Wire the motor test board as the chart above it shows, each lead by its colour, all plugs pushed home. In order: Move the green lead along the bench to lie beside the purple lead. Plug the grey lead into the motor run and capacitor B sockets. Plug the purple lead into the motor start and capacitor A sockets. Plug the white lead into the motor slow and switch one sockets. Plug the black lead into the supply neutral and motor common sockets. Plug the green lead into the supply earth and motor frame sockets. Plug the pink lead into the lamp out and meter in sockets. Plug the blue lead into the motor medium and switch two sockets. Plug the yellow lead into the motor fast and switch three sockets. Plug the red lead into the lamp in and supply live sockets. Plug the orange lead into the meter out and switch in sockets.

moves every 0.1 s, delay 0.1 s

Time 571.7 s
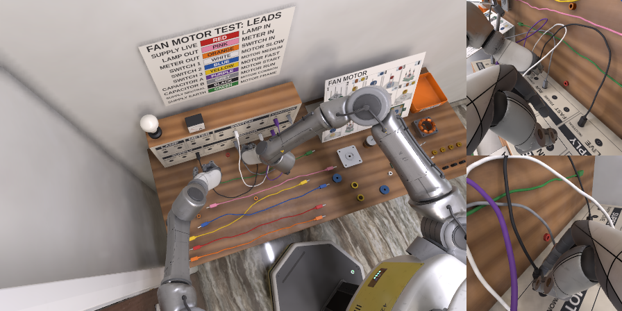C570 R510778364499564577410532472000t517541635i517564636m507549567r488547560e584668349 L463745331457563565410467472009t516467634i517431636m507454578r489457571e469669214

Rt502517494 Lm500499501
Rt502517494m500500501
R501498500
R500497501
R500498503
R500499504
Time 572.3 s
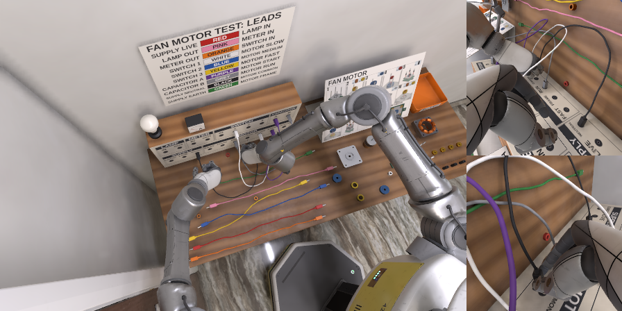C570 R510778365499564577410532472000t517541635i517564636m507549568r488547560e585668349 L463745331457564564410468472009t516467634i517431636m507453580r489457571e469669214

R500499504
R499499504
hold
hold
R501499500
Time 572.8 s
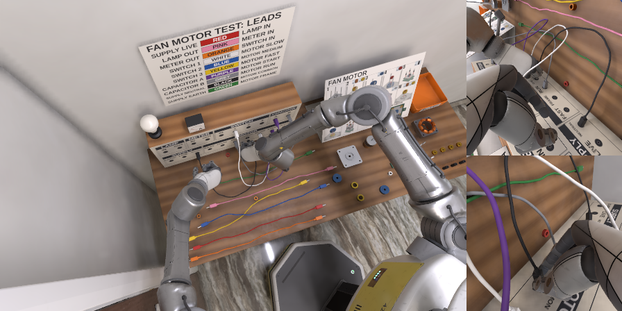C570 R509778367499564577410532472000t517541635i517564636m507549568r488547560e585668349 L463745331457564564410468472009t516467634i517431636m507453580r489457571e469669214

R500499503
R498499507
R498499508t503520493i503480493
R498500508t503522492i503478491
R498500509501500500500t504525490i504475490
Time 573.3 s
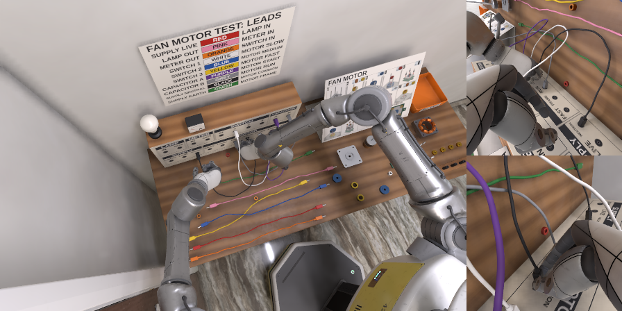C570 R508777369499564577410532472000t517541635i517564636m507549568r488547560e584668349 L463745330457563565410468472009t516467634i517431636m507453580r489457571e469669214

R498500509t504528488i505473488
Rt505531487i506471487
Rt505532486i506470486
R500500505t505532486
Rt505532486
Rt503524491i504477491
R500500504t501508498i501492498 L501500500501499500500
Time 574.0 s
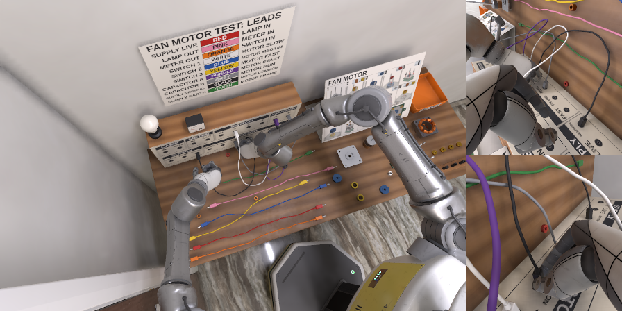C570 R508777370499564577410532472000t517541635i517563636m507549568r488547560e584668349 L463745330457563565410468472009t516467634i517431636m507453580r489457571e469669214

R500499503t500499500i500501500 L500502499501497499500
R500499501 L499504497501495499500
R501498499i500501500 L499505496501493500500
R502496493t500500499 L499505494502491499500
R503493488t500498499i500503499 L500506493503489499500
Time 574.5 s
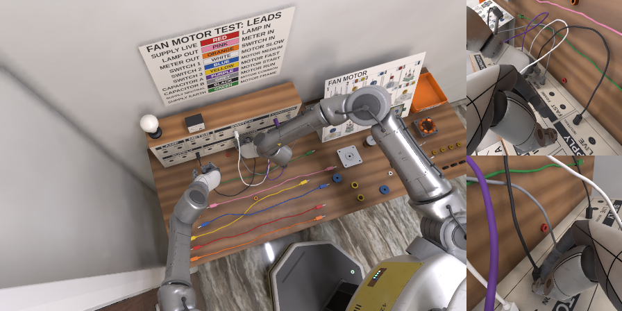C570 R508777370499563577410533472003t516538635i517566636m507549568r488547560e584668349 L462748330453563562412469464009t516467634i517431636m507453580r489457571e469669213

R505488481t499493499i499506499m500499503r500498503 L499508492503488499500
R506481477m500499504r500499505 L498509492503487499500
R508473473t499496500i499502500m500498507r501499506 L497509492503487499500
R511467471i500498500m500500505r501499506 L497509493503488499500
R514463473500502499500t500501500m499499507r500499505 L498509494503488499500
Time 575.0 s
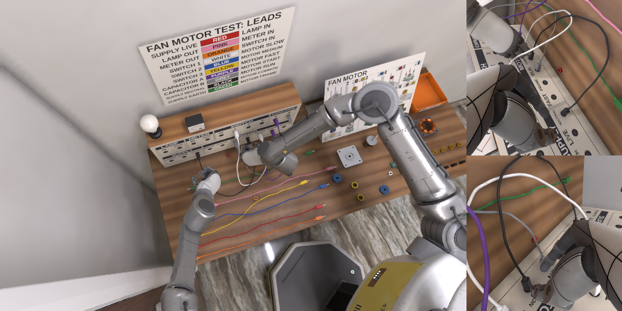C570 R510767359498563577410532472011t515532634i516571636m507547574r489546565e586661348 L460753325441561552422474442009t516467634i517432636m507453580r489457571e468669211

R517465477500504500500r500498504 L498509496502487499500
R521473483501508501500r500499503 L498510498502487499500
R525483490502512502500m500500502 L498510500503487499500
R528493496502515502500 L497511501503487499500
R530498500502518503500 L496511502503487499500
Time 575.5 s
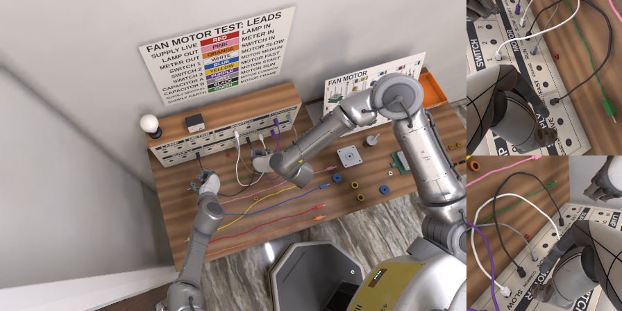C570 R521753349507562578406530485009t516533634i516569636m507546580r489544571e590649345 L458758324431561539438480424009t516467634i517432636m507453580r489457571e469671214

R531501502502519503500m500501500 L497511503503488499500
R532501502502519503500 L497510503503488499500
R532501501503519503500 L497510503503487499500
R532502502503519504500 L497510503503487499500
R531504504503519504500e495507501 L497511503503487499500
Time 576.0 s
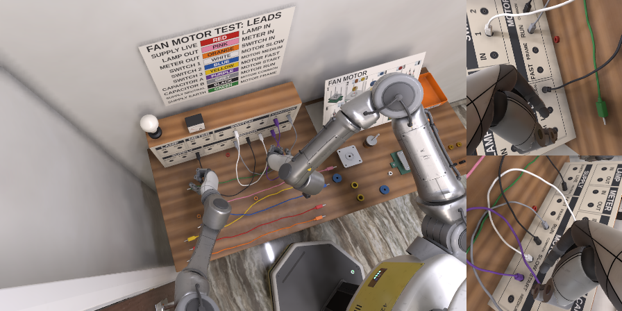C570 R539753350529561574404523519009t516533634i516569636m507547580r489544571e591650346 L455765325425562525458486410009t516467634i517432636m507453580r489457571e470676220

R530506505502519503500 L496511503502487499500
R528510507502519503500 L497511503502488499500
R526514510503519503500 L498510502503488499500
R525516512503519503500 L499510502503487499500e507511515
R524516512502519503500 L499510502503487499500e509510518
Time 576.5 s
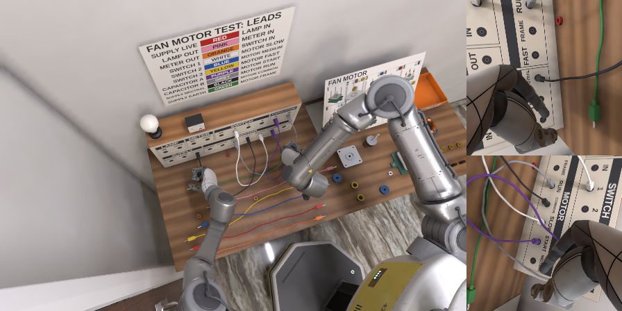C570 R555759353549561562416515551009t516533634i516569636m507547580r489544571e591655348 L452771326423563510481491402009t516467634i517432636m507453580r489457571e473682227

R524517512502519504500 L500509501503487500500e508513516
R524517512503518504500 L501509501503487499500
R523517512503518503500 L501510500502487499500
R521518511502518504500 L500509500502488499500
R516520508502518504500 L501509501503488499500
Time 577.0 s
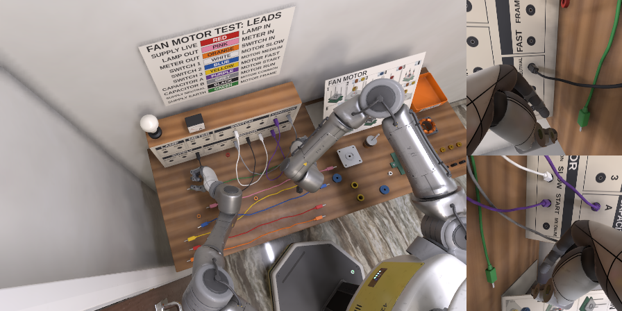C570 R568769360564563545438507578009t516533634i516569636m507547580r489544571e592666353 L452778327424565493505496400009t516467634i517432636m507453580r489457571e477688235

R510521506502518504500 L501509500503488499500
R505521503502516503500 L501507500502490500500
R502520501502514503500 L500505500502492500500
R500515500502511502500 L501504499501495500500
R500509499501507502500 L500502499501497500500e505504507
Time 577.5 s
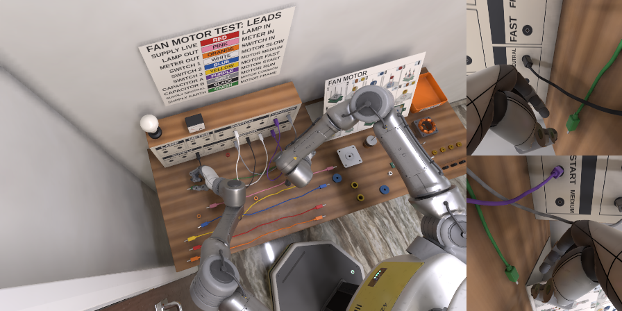C570 R573780362570566528463501593009t516533634i516569636m507547580r489544571e592678355 L452782327428567483523500403009t516467634i517432636m507453580r489457571e480695240

R500503499500503501500 L500500499501498500500e504502505
L501498499
hold
hold
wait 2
L500499498
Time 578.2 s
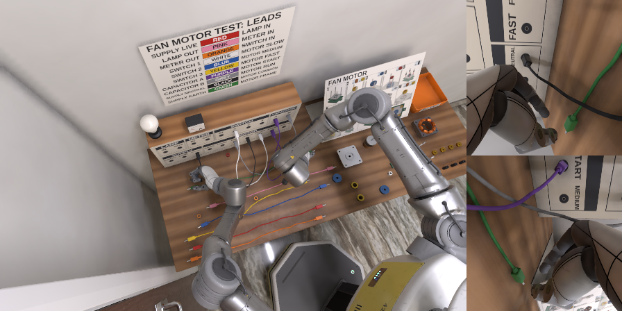C570 R572783362571567523469500595009t516533634i516569636m507547580r489544571e591681355 L452783327428567481526500403009t516467634i517432636m507453580r489457571e481695241

hold
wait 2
R500502497500496500500 L501501496500501500500
R500505495500492501500 L502504493
R501507495500490501500 L501507494500501500500
R501509496500491500500 L501509497
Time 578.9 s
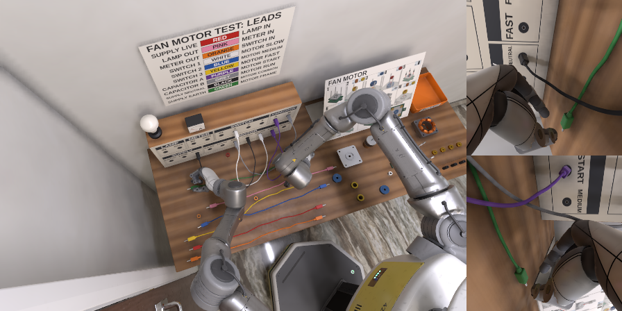C570 R572784361568567529461500592009t516533634i516569636m507547580r489544571e591681355 L452784325428567482525500403009t516467634i517432636m507453580r489457571e481695240

R501509498 L501510499
R501509499 L500509499
R500508499 L500508499
R500507499 L500507498
R501506499 L501505498
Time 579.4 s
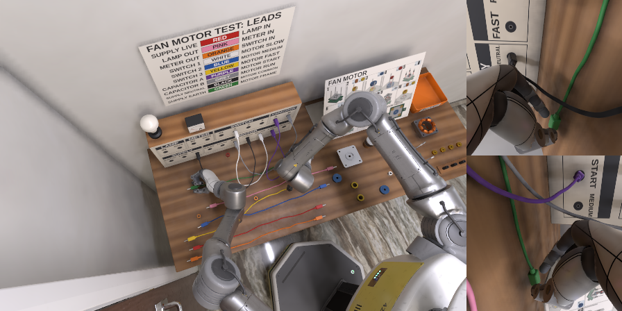C570 R572790361567567533456500590009t516533634i516569636m507547580r489544571e589685355 L452790325428567482524500403009t516467634i517432636m507453580r489457571e481700240

R501504499 L501504498500501500500
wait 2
R500500498
hold
R500499499500499500500t500502500i500498500 Lt500498500i500503500
Rt501505500i501494500 Lt501495500i501506500
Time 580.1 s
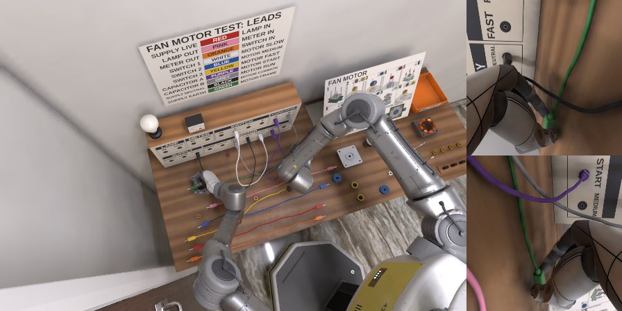C570 R572791361567567533456500590009t516533634i516569636m507547580r489544571e589687355 L453791325428567482524500403009t516467634i517432636m507453580r489457571e481702240

Rt501505500 Lt501495500
Rt501505500i501493500 Lt501495500i501507500
Rt501505500i501493500 Lt501495500i501507500
Rt501503500 Lt501494498i501509497
Rt501510496i502487495m500500499r500500499 L500500499t502480494i503521492m500500497r500499498
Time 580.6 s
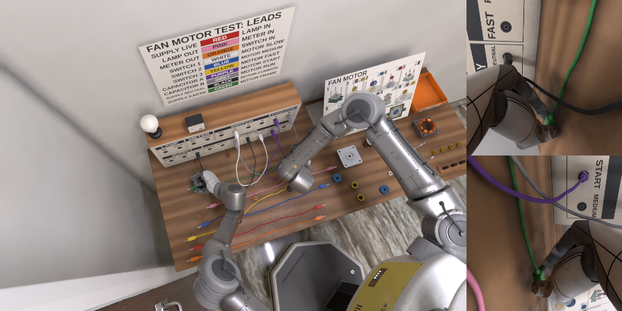C570 R572791361566567534455500589002t516538635i517564637m507547580r489544571e589686355 L453791325428567483524500403002t516463635i517436637m507453580r489457571e481702240

Rt502521491i504477489m500500496r500500497 Lt504470488i506531486r500500497
Rt503530486i506469484 Lt503474491i505526490m500500496r500500497
Rt503529487i506471486m500500497r500500497 Lt503473489i505527488m500500497r500500497
Rt503529487m500500497r500500497 L500499498t504470488i506530486m500500497r500500497
R501498496500499500500t503528488m500500497r500500497 L501496497t504468486i507532484m500500497r500500497
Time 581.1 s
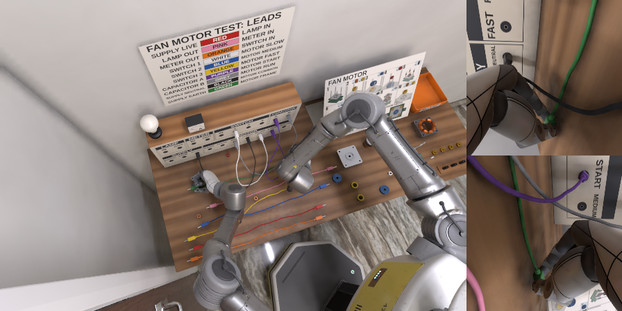C570 R572791361566567533455500589000t517539634i517562636m507547576r489544568e589686355 L452791325428567482524500403000t516462635i517439636m507453575r489456568e481702240

R502496493500497500500t503528488m500500497r500500497 L503492494t504468486m500500497r500500497
R503491490500495500500t503525489i505474488m500500497r500501497 L505484490t503475490i505525489m500500497r500499497e496486497
R503487486500493500500t501517494i503482493m500500497r500501497 L507479487499501501500t502483495i503517494m500500497r500499497e495481495
R504484482500491500500t501513496i502487495m500500497r500501497 L508477485498504501500t502482494i503518493m500500497r500499497e493478492
R504482479501489500500t501513496m500500497 L506476484496507502500t502479492i504521491m500499497r500499498
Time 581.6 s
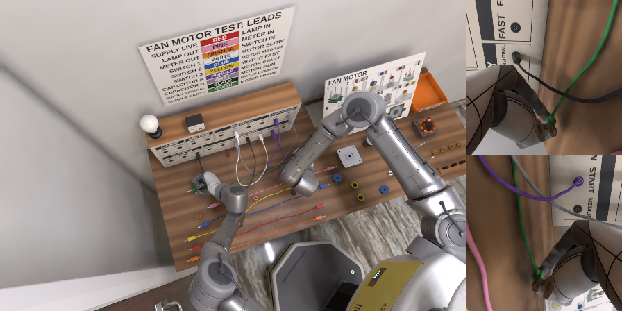C570 R573788357564567538449500586000t517539634i517562636m507548572r489545563e588683354 L454785322427566483523500403000t516462635i517439636m507453571r489456563e479695237

R502479476501488500500t501513496m500500497r500501498 L504477484494511503500t503475491i505524490r500499499
R500477473500488500500t501515495i502485495m500501498r500502499 L503479485493513503500t503472489i505527488r499498499
R498476471500488499500t502518493i503482493 L502481485493515503500t504470488i506530486e491481481
R497474470500488499500t502521492i504479491 L502480486492516504500t504468486i507533484e489486476
R493474471500488499500t502523491i504476490 L501480488492515504500t504468486
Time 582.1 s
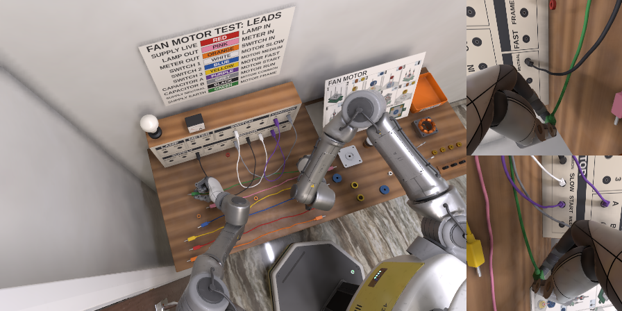C570 R573777345553567552431499572001t517539634i517562636m507549568r489547560e583675350 L456774314421561493502491400000t516462635i517439636m507452568r489453560e474682229

R489474474500488500500t503526490i505473488 L500480490493515504500t504468486
R484475480500488500500t503528488i503471486 L497482494492516504500t504468486e500475490
R479476486500488500500t503528488 L494482499492516503500t504468486e503473494
R475478492500487499500t503525489i503474488 L491483504492516503500t504468486
R471479496500487500500t502517494i502482493m500500499 L489484507493516504500t504468486
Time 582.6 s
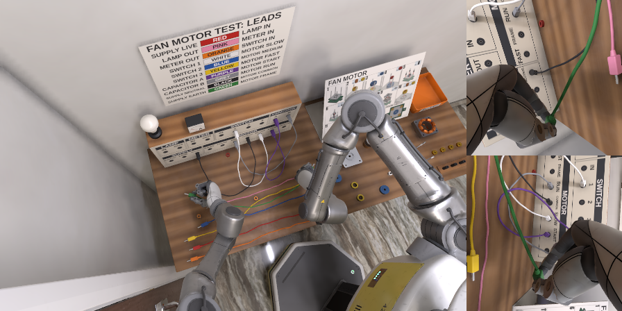C570 R564763333539567563416499554000t517539634i518562636m507549568r489547560e578664343 L455764311417554509474476407000t516462635i517439636m507452568r488453560e472670220

R468478498500488500500t502514495i502485494 L487484508493515504500t504468486
R467478499500488500500t502517494i502482493 L488486509492515503500t504468486
R467479500500487501500t503521492i504479491 L488491509492516503500t504468486
R467479501500487501500t503523491i504476490m500500501 L489496509493516504500t504468486
R466481501500487500500t504526489i505474488 L489504508493515504500t504468486
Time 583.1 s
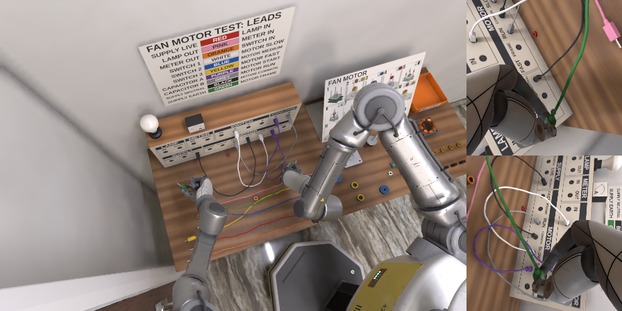C570 R546751333524566571405500532000t517539634i517562636m507549567r489547560e580650339 L448757317418551527450460423000t516462635i517439636m507452568r488453560e473662218

R466483501499487500500t504528488i504471486 L489511508493516504500t504468486
R465487501499487501500t504528488 L489515508493516503500t504468486
R464491501500487501500t504528488 L490516508493515503500t504468486
R464496502500487501500t504528488 L490517508493515504500t504468486
R463500503499487501500t504528488 L490516508493516504500t504468486
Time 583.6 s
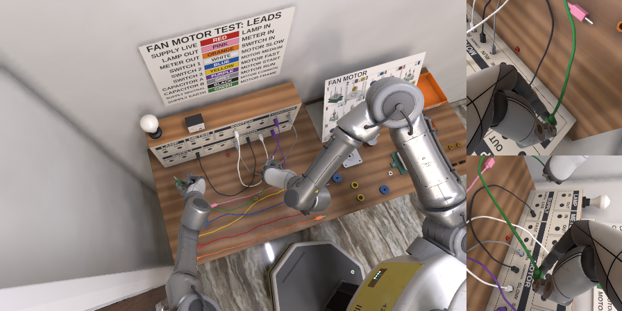C570 R527744334508566574401500511000t517539634i518562636m507549568r489547560e584642337 L443762322424549542435448444000t516462635i517439636m507452568r488453560e472669221

R463502503499487501500t504528488 L490516508493515504500t504468486
R463502503499487501500t504528488 L490516511493514504500t504468486
R463502503499487500500t504528488 L490515515495511503500t503471488i505529486
R464502504500488500500t504528488 L491515519496508502500t503469487i506531485
R470502503500489501500t505528488 L491513521498504501500t502476491i504524490m500499499
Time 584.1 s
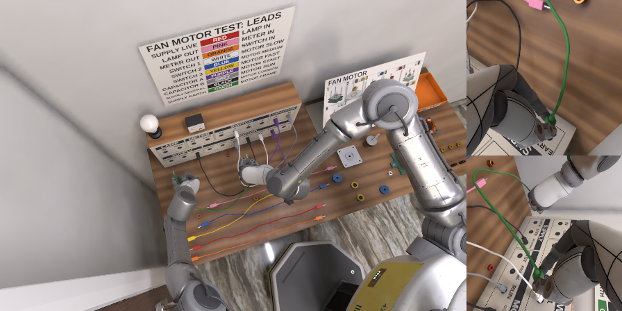C570 R503744336489567574401501484000t517539634i518562636m507549568r489547560e582645337 L436772330435550557427437473000t516462635i517439636m507452568r488453560e473681227

R476502502499491501500 L493510522t502484495i502517494
R483502501499494501500 L496506517t502481493i503520492
R490501501499496501500 L499503510500500501500t502478492i503524490
R496500500t505525489i504474488 L500500504t502480493i502522491
Rt504517494i502482493m500500499 Lt502484495i500518493
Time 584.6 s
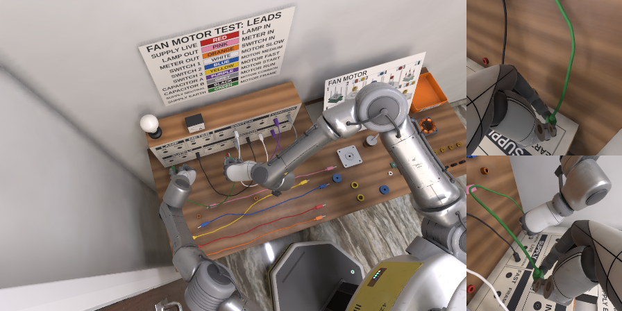C570 R490745338479567571404500471000t517539634i518562636m507549568r489547560e579647337 L433778340437551558427435478001t516462635i520439637m507451567r488453560e478693237

Rt503513496i501487495 Lt502483495
Rt503513496 Lt502483495
Rt503513496 Lt502483495i503517494
Rt503513496
L502499499
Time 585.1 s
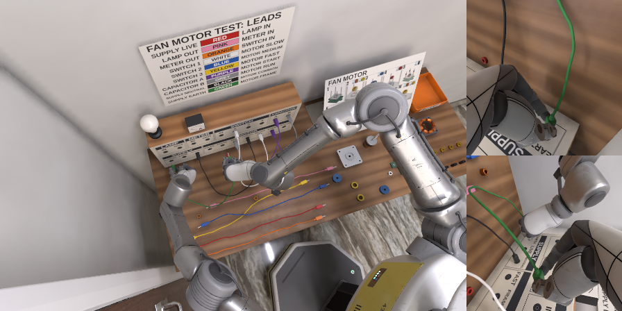C570 R489745338478567571405500470001t517539634i517562636m507549567r489547560e580648337 L433778340437551558427435477001t516462635i517439637m507451567r488453560e479694237

R502499500
hold
hold
hold
L502500500e502513501
L502500501
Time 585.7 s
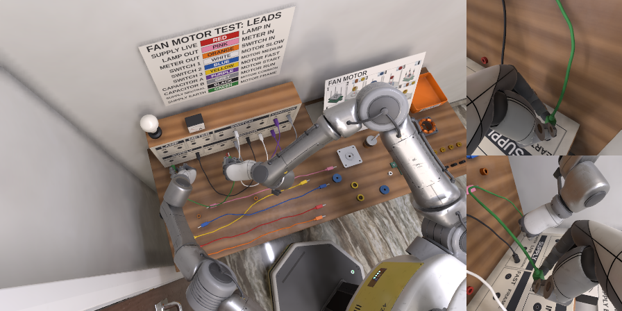C570 R490745338478567571405500470001t517538634i517562636m507549567r489547560e580648337 L433778340437551558427435477001t516462635i517438637m507451567r488453560e479694238

L500500501
L500499503
L500498504
L500498503e505517506
L501499501
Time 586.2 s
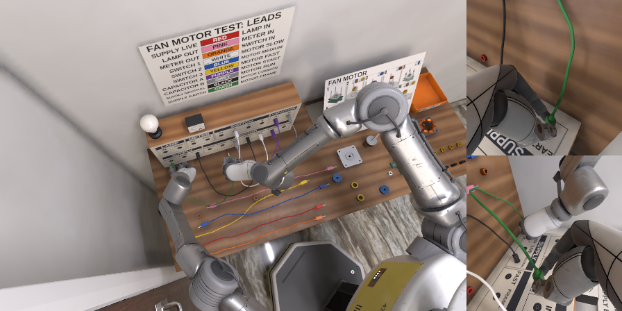C570 R490745338478567571405500470001t517538634i517562636m507549567r489547560e580648337 L432778343437551558427435478001t516462635i517438637m507451567r488453560e480698239

Lt502482494i503519493m500500501
Lt503479492i504522491
Lt503481493i504520492
Rt504514496 Lt502483495i503518494
Lt502483495
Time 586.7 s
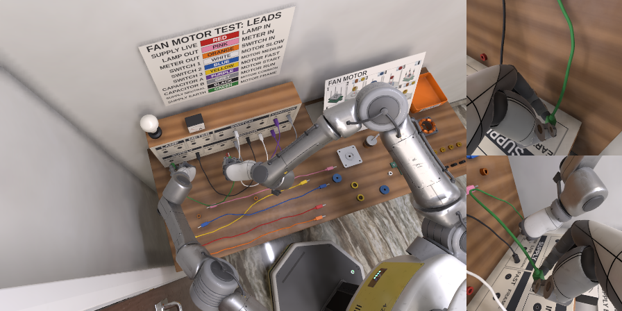C570 R490745338478567571405500470001t517538634i517562636m507549567r489547560e580648337 L432779343437551558427435477001t516462635i519439637m507451568r488453560e480699239

Lt502483495
Lt503480493i504521492
Lt503477492i504524490
Lt503480493i502521491
Lt503482494i499519492
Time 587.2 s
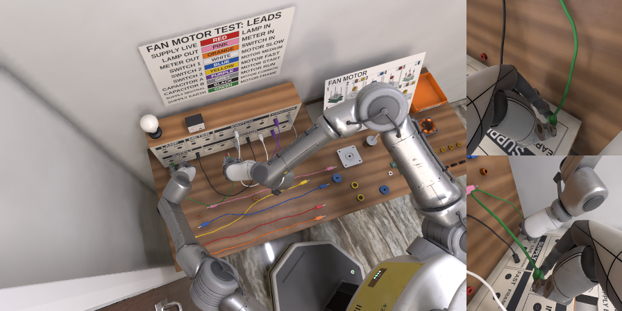C570 R490745338478567571405500470001t517539634i517563636m507549567r489547560e580648337 L432778343436551558427435477000t516462635i522439637m507451568r488453560e480699239

Lt504478492i501523490
L500499502t503483494i503518493m500500499
L499499505t503484495i501517494
L498498507t503482494i503519493
L499499507t504479492i504522491
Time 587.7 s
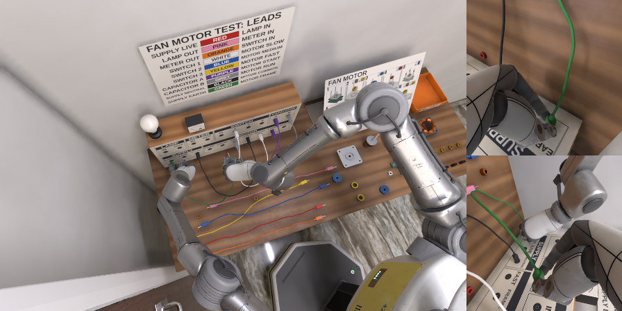C570 R490745338478567571405500470001t517539634i517563636m507549567r489547560e580648337 L432779344437551558427435478001t516462635i517439637m507451567r488453560e481701240

L499498507t504476491i504524490e513528511
L499499507t504474490i503528488m500500501
L499502504t505472489i499531485
Lt504470487i502532484
Lt504470487
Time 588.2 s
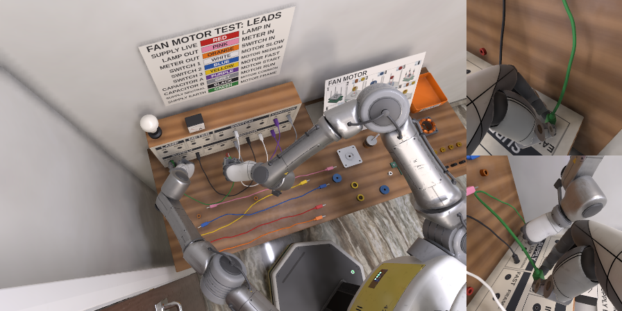C570 R490745337478567571405500470001t517539634i517563636m507549567r489547560e579648337 L431778346437551558427435478000t517461635i518438637m507451568r488453560e485708243

Lt503470487
Lt504470487
Lt502481493i503520492
R500500502 L501499502t500497499i500503499
R500502505 L501499501t500501500i500499500
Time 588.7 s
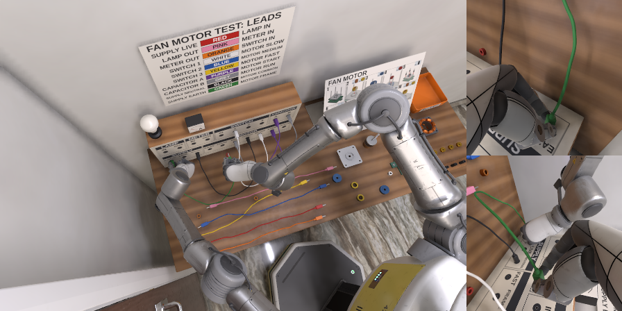C570 R490745337478567571405500470001t517539634i517563636m507549567r489547560e579648337 L431779346437551558427435478001t516462635i518439636m507451568r488453560e485709243

R499505509 L502499500500500500500
R498509512 L504498496i500500499
R497516514 L506496493t500500499i500499500
R496523515 L508493488t500502500i500496500
R497530514t504515495m500500501 L511488483t499506499i499491499m500500502r500502504
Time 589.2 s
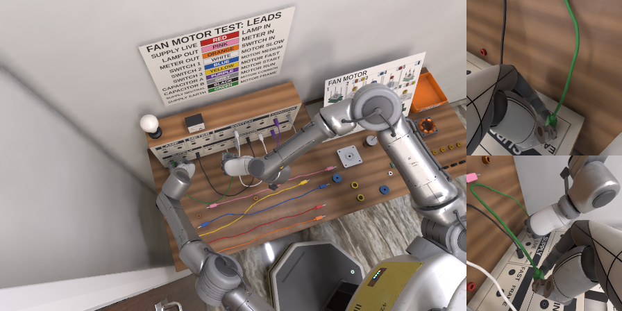C570 R488751344478567571404500471001t517539634i517563636m507549567r489547560e579652339 L432778346436551558427435477005t516465635i518436636m507451568r488453560e483705241

R497534512t504518493i503483493 L512481479i499494499m500503505r500501505
R497535510t505521492i504480492 L512472475t500502500i499497500m500504507r501501506
R498533510t505523490i505477490 L509464473t500499500i499501500m499501507r501501506
R498529511t505526489i505473488 L506458473r500501505
R497525511t503528488i506470486 L504455474m500499504r500502504
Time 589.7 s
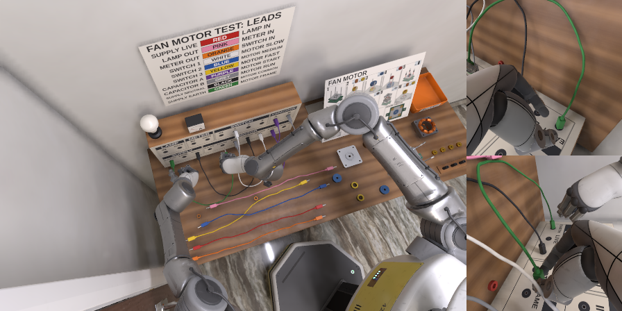C570 R486770351478567571404500471000t517540634i517563636m507549568r489547560e576668343 L437764333436550558428435477011t515469634i516430636m507454576r489455568e474682229

R497519510t503528488 L502458476t500499500
R498512508t503528488 L501465480m500500502
R499506506t503527489i505472487 L501474486500500499500m500500502r500500501
R500502504t502519493i503479492m500500499 L501484492
R501501502t501513496i502485495 L501492496
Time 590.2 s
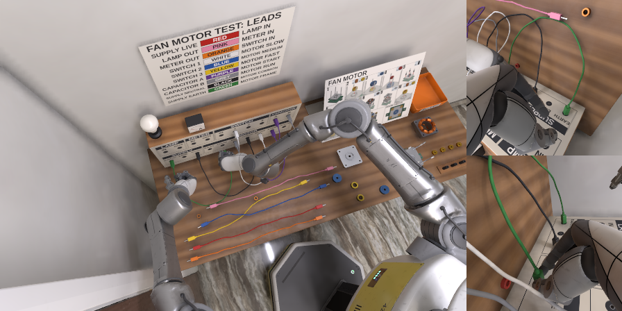C570 R484778356478567571404500470000t517539634i517562636m507549568r489547560e574676344 L437746323437551558427435477009t516467634i516431636m507453580r489457571e472663217

Rt501513496
Rt501514496 L501499500
Rt501514496
R500498500t502515495
R499497501t502515495
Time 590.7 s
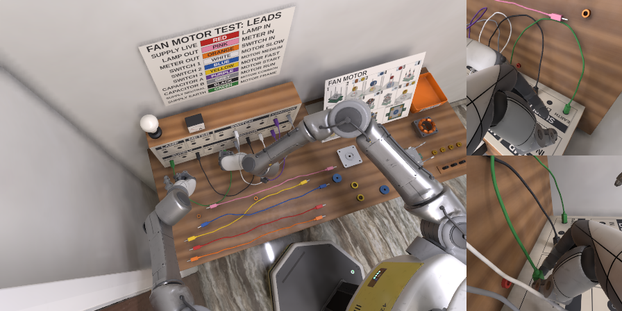C570 R484778357478567571405500470001t516538635i517562636m507549567r489547560e574677344 L437745322437551558427436477009t516467634i516431636m507453580r489457571e472662216

R499497502t502515495
R499498504t502515495
R499499504t502515495
R500499504t502515495
R500499504t502514495
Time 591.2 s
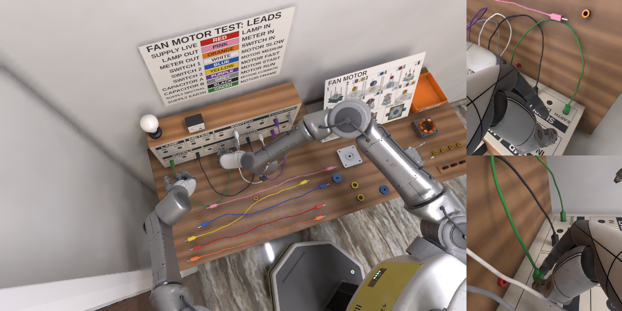C570 R483778358478567571404500470001t517539634i517562636m507549567r489547560e574677344 L437745322437551558427436477009t516467634i516431636m507453580r489457571e472662216

Rt502514495
Rt502515495i503483494m500500501
Rt502519493i504480492
Rt502522492i504477491
R501499502t502523491i503476490
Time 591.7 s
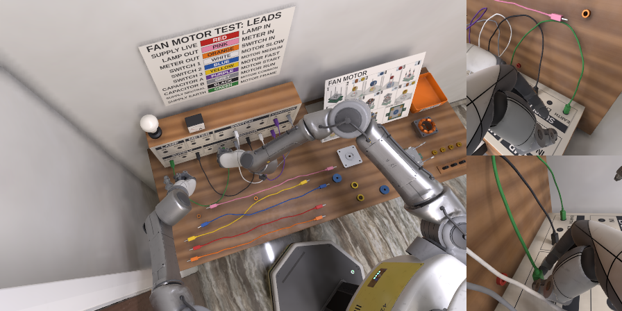C570 R483778359478567571404500470001t517539634i519562636m507549568r489547560e574677344 L437745322437551558427436477009t516467634i516431636m507453580r489457571e472662216

R499499505t502517494i501482493m500500499
R498499507t502519493i500480491
R498500508t502522492i500477490
R498500508t502525490i502474488
R498499509t503528489i504472487m500500501
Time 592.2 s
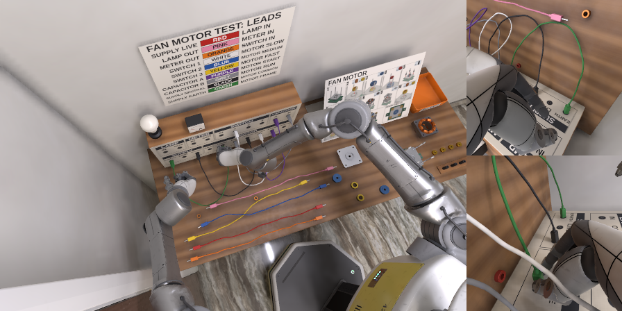C570 R482777361478567571405500470000t517539634i519562636m507549567r489547560e574677344 L437745322437551558427436477009t516467634i516431636m507453580r489457571e472662216

R498499509t503529488i504471486
R499500507t503529488
Rt503529488
Rt503529488
Rt503529488
Rt503527489i504473487 L502500500
R500499504t501517494i502484493m500500502r500498504 L503501500500499499500
R500499503t500502498i500499498m500499506r500499505 L505502499501496499500
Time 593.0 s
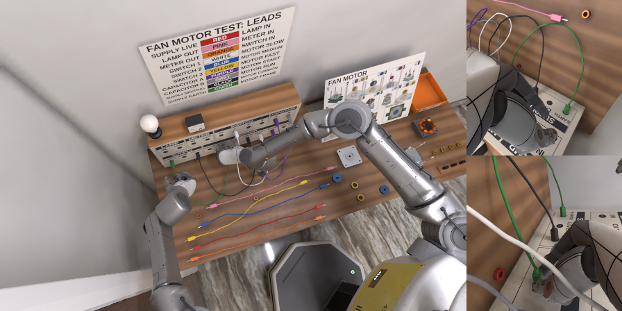C570 R482777362478567571405500470000t517539634i518561636m507549568r489547560e574677344 L438745322437551558427436477009t516467634i516431636m507453580r489457571e472662216

R500499502500500500500t499494500i498507500m500497509r500497508 L508503498503494499500
R501497499t499494500i498508500m499499509r500499506 L511503497504492499500
R503495492t499494501i498507501r500499505 L514504495505490498500
R506491486t499497500i499503500m500500502r500500503 L517505494505489497500
R508485481t500499500i500499500m500500501 L517506493506488497500
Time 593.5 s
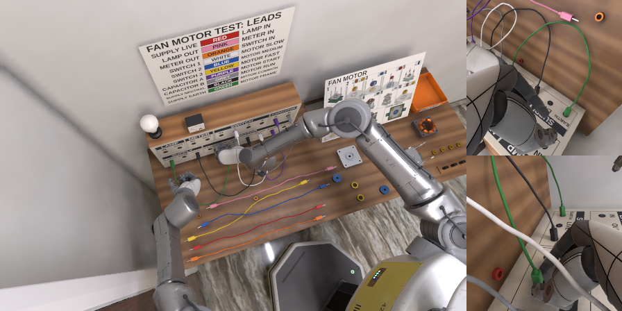C570 R482777362478567571404500470008t516533634i516568635m507547578r489544569e574676344 L441747321432550554428439467009t516467634i516431636m507453580r489457572e473659216

R509479477t500501500i500499500m500500501 L517507494506488497500
R510471473 L517507494505488497500
R511465472 L516507495505487497500
R514463473500502500500 L516506495506487498500
R520467477500505500500 L517507494506488498500
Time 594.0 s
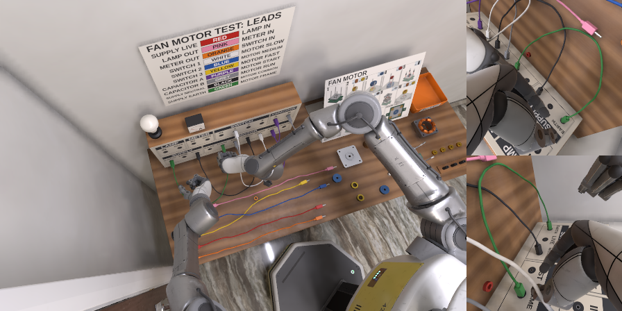C570 R486764349477567571405500470009t516532634i516569636m507547580r489544571e576664342 L449752317423550541436449442009t516467634i516431636m507453580r489457572e478652221

R528476484500509499500e505476493 L516507494506488497500e504502509
R536485491500513499500e505483495 L515508495506488497500e500507507
R542494497500516499500 L514508495505488498500e498510506
R547499500500518499500 L514509495505488498500e496513505
R549501502501520499500 L514510495506488497500e494517503
